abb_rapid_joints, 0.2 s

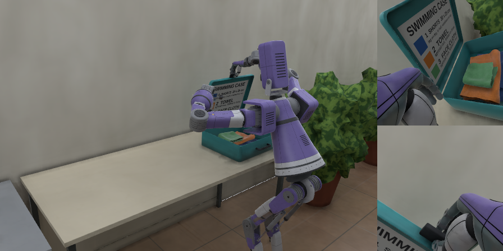R joints 142 45 -75 106 66 -87 58, 559 -143 495, 37 1 -93, 93 2 37, 7, tips 14 37 123, 20 59 125, 4 60 125, -13 60 122. L joints 109 71 -63 126 91 -66 12, 445 171 293, 6 -7 -100, -71 70 -9, 56, tips 15 -11 125, 21 -83 125, 4 -82 126, -13 -83 122. Torso joints 427. Base. Camera -1004 1525 922, 73 -60 -33, -63 -78 3
T_ROB_R: MoveAbsJ [142.0,44.8,-75.0,105.7,66.0,-86.6,57.6], vmax, fine, tool0;
T_ROB_R: g_MoveTo 7.2;
T_ROB_R: Set_thumb [14.5,37.2,122.9];
T_ROB_R: Set_index [20.4,58.9,124.6];
T_ROB_R: Set_middle [3.8,59.9,124.5];
T_ROB_R: Set_ring [-12.8,60.0,121.8];
T_ROB_L: MoveAbsJ [108.5,70.6,-62.8,125.9,91.4,-66.3,12.4], vmax, fine, tool0;
T_ROB_L: g_MoveTo 56.1;
T_ROB_L: Set_thumb [15.1,-11.4,124.9];
T_ROB_L: Set_index [21.0,-82.7,125.4];
T_ROB_L: Set_middle [3.5,-82.3,125.5];
T_ROB_L: Set_ring [-12.9,-83.2,121.8];
Set_torso [427.2];
Set_base [0.0,0.0,0.0];

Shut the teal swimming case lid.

T_ROB_R: MoveAbsJ [141.3,49.0,-73.7,116.7,63.5,-87.7,63.7], vmax, fine, tool0;
T_ROB_R: g_MoveTo 9.1;
T_ROB_R: Set_thumb [15.5,34.7,123.9];
T_ROB_R: Set_index [20.9,58.3,124.5];
T_ROB_R: Set_middle [3.8,60.8,124.4];
T_ROB_R: Set_ring [-12.6,58.4,121.2];
T_ROB_L: MoveAbsJ [108.6,70.6,-62.8,125.8,91.4,-66.3,12.3], vmax, fine, tool0;
T_ROB_L: g_MoveTo 56.2;
T_ROB_L: Set_thumb [15.4,-12.0,124.9];
T_ROB_L: Set_index [21.0,-82.1,125.4];
T_ROB_L: Set_middle [3.6,-82.5,125.5];
T_ROB_L: Set_ring [-12.8,-83.1,121.8];
Set_base [0.1,0.1,0.0];
